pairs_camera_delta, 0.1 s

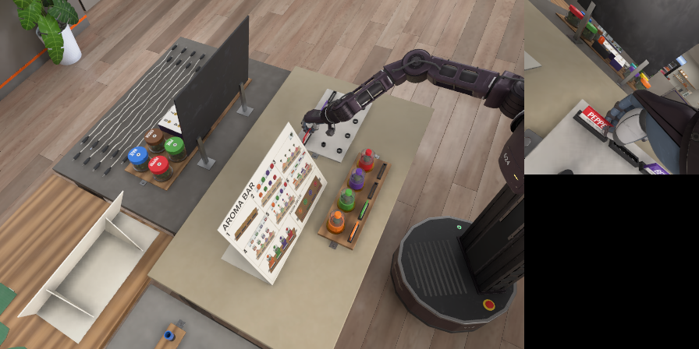R 180 -168 1482, -4 48 88, -87 -44 21, 0, tips 13 34 103, 19 47 105, 6 47 104, -8 34 50, -18 34 45. Base. Camera 1201, -8 -54 -83

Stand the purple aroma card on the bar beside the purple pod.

position x=-2 y=-11 z=-17 grip=-1 thumb thumb_x=+2 thumb_y=+14 thumb_z=-6 index index_x=-1 index_y=-8 index_z=-3 middle middle_x=-1 middle_y=-8 middle_z=-4 ring ring_x=+0 ring_y=+0 ring_z=-2 little little_x=+0 little_y=+1 little_z=-2 | base forward=+0 left=+0 turn_left=+0.0
